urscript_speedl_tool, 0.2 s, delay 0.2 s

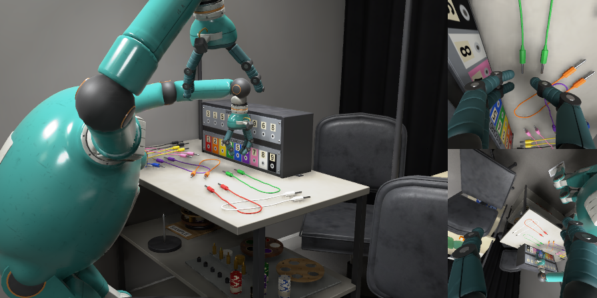R -3 98 959, 16 94 31, -96 7 27, 126, tips 0 -75 146, 12 74 147, -12 74 147. L 49 408 1688, -4 100 6, -88 0 -47, 25, tips 0 22 145, 12 -21 146, -12 -21 146. Base. Camera 490, 0 23 97, 100 0 0

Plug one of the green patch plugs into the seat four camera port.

speedl(in_tool([0.000, 0.000, 0.000, 0.00, 0.00, 0.00]), a=5) # right
rq_move(0) # right
set_thumb([0.000, 0.000, 0.000]) # right
set_index([0.000, 0.000, 0.000]) # right
set_middle([0.000, 0.000, 0.000]) # right
speedl(in_tool([-0.002, -0.001, 0.006, 0.00, 0.00, 0.00]), a=5) # left
rq_move(202) # left
set_thumb([0.000, 0.000, 0.000]) # left
set_index([0.000, 0.000, 0.000]) # left
set_middle([0.000, 0.000, 0.000]) # left
set_base([0.000, 0.000, 0.00])
